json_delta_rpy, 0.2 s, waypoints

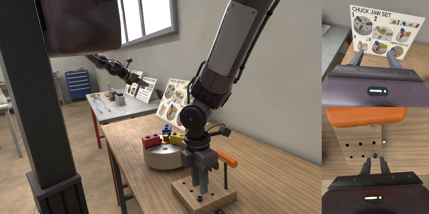R 180 -316 866, 0 1 -100, -30 -95 -1, 27. L 540 373 1061, 81 -14 -57, -18 -98 0, 70. Base. Camera -198 -628 1232, 63 73 -26, 74 -67 -10

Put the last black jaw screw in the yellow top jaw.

{"right": {"position": {"x": 0.1, "y": 0.6, "z": -2.6}, "rotation": {"roll": -0.2, "pitch": -0.1, "yaw": 0.0}}, "left": {"position": {"x": 0.1, "y": 0.0, "z": -0.1}}, "base": {"forward": 0.1, "left": 0.0, "turn_left": 0.0}}
